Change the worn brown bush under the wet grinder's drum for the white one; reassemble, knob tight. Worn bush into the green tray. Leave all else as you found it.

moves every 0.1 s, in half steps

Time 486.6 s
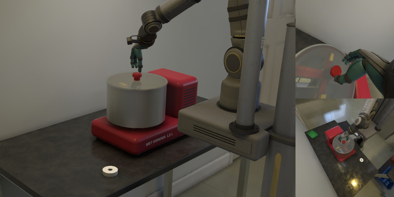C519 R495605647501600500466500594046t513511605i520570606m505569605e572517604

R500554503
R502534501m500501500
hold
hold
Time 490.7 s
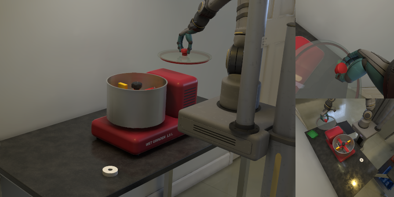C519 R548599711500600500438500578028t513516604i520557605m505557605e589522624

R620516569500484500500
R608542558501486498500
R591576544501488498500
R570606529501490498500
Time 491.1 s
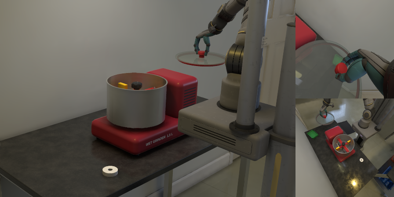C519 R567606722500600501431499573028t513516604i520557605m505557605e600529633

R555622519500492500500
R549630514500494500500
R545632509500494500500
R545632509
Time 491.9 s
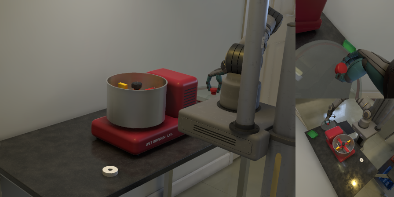C519 R584651727500600500426499567028t513516604i520557605m505557605e615557649

R521602505
R509580501
R503558500
R500536500501500498500
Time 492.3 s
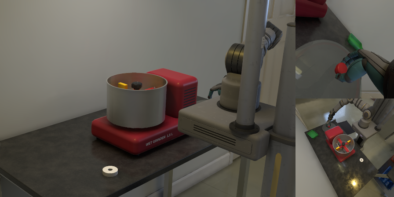C519 R587667727499600500425499566028t513516604i520557605m505557605e617571652

hold
hold
R498500499
Rt501520495i499488496
hold
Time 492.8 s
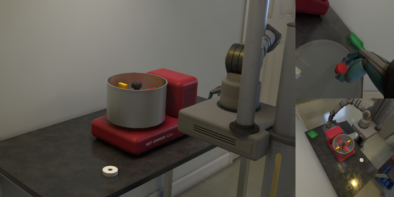C519 R587669727500600501425499566028t513516604i520557605m505557605e616572652

hold
hold
R500500500500498500500t500510499i499494499m500496499
Rt501500500i499500500m500499500
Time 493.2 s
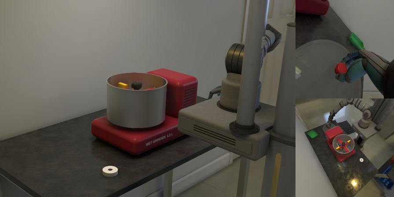C519 R587669727500600501425499566029t512515605i521557605m505557605e616572652

Rt500499500i500501500m500501500
R500496500500498500500t500499500i500502500m500502500
R500480500t500499500i500502500m500503500
R497456500500500500500t500498500i500503500m500503500
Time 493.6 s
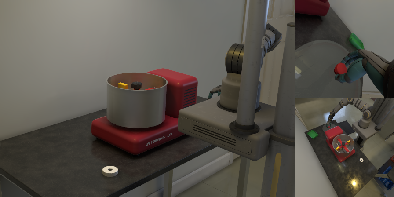C519 R587667727500600501424499565033t513513605i520560605m505560605e617572652

R490428498503504502500t500493500i500510500m500510500
R481408496509506504500t500490500i500513500m500513500
R467394492518510505500t500493500i500511500
R454386490524512507500
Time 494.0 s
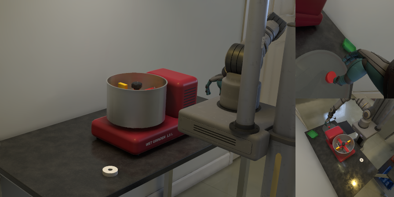C519 R583652727498600507427493568054t512505605i520572605m505572605e618561648

R446382487528514509500m501503500
R441380486529514511500
R441382486529514511500
R440382485530514509500
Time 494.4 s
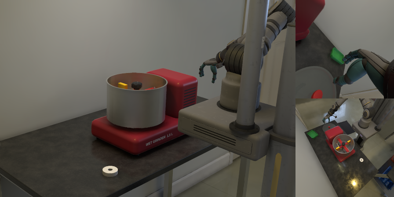C519 R573631725494597525434477572056t513505605i520573605m506574605e622548639

R435388481530514509500
R429394475531518507500
R418404467531520507500
R408414460533524506500
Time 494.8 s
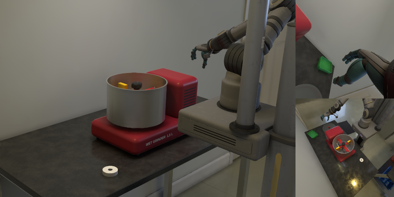C519 R561613721493590544443461573056t513505605i520573605m506574605e623541631

R400424455531526505500
R396432450529528503500e444462507
R394444443526528501500e429466519
R392458435522530500500e416474529
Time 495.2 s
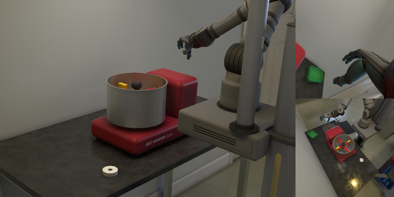C519 R543601712500581559456447573056t513505605i520573605m506574605e614534631

R393474426514532500500e402482539
R395488420507532500500e396492544
R402496413497532500500e397502543
R408500409489532502500e399510540
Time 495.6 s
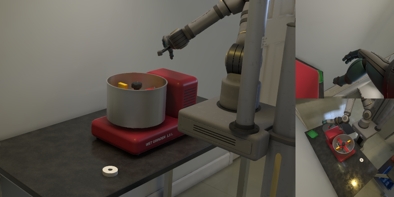C519 R525599698511579560471444578056t513505605i520573605m506574605e597532638

R412502402481532503500e404518533
R417504398475530504500e409522529
R424506399470528508500e419524522
R433508400468526512500e430524517
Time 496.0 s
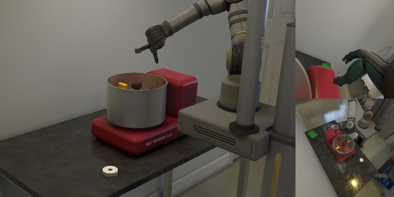C519 R511600680517587545488456589056t513505605i520573605m506574605e581535643

R443510407465522515500e444524514
R453512414464520516500
R458514417465518519500
R462516418464520521500
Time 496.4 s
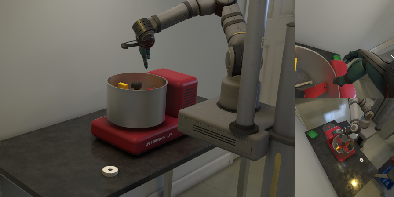C519 R503602664512596524503475597056t513505605i520573605m506574605e572539645

R462516418464518521500
R464514422465518519500e470526511
R468512434471514517500
R475510451478512514500
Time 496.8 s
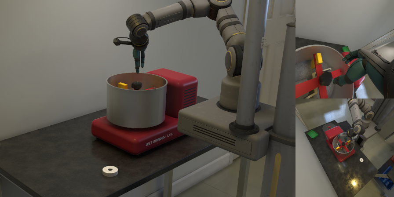C519 R497605650503600504515496599056t513505605i520573605m506574605e567543647

R486506471487506508500
hold
hold
hold
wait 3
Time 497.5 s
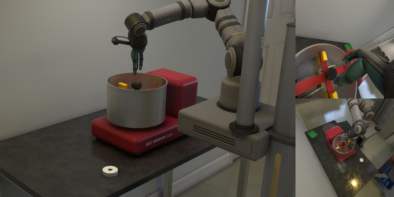C519 R495605647500600500517500599056t513505605i520573605m506574605e566544647

R502502501498544499500t500505500i500496500m500495500e466478469
R502504501498588499500e435462440
R500506500500622500500e413466425
R498506499502630501500t500504500i499498500e417488437
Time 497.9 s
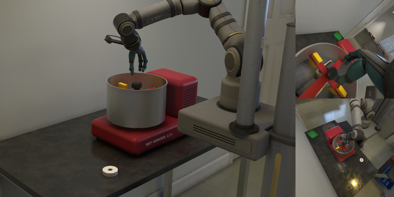C519 R495607647500600499562500578047t513509605i520569605m506569605e558540640

R500508500502632501500t501513499i499494500m500494499e425514457
R500512500502630501500t500502500i500498500m500498500e439534482
R501518498501630498500t500498500i500501500m500501500
R503522500501630498500
